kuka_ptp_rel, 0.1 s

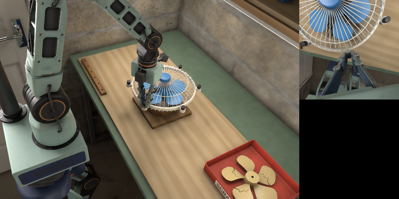R joints -6 8 -1 131 0 40 -26, 369 25 175, 0 0 -100, 50 -87 0, 14. Torso joints 393. Base. Camera 7 -619 913, 36 61 -70, 88 -47 5

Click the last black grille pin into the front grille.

PTP_REL {A1 0.01, A2 0.16, A3 0.00, A4 0.03, A5 0.01, A6 -0.18, A7 -0.02}
GRIP(0.0)
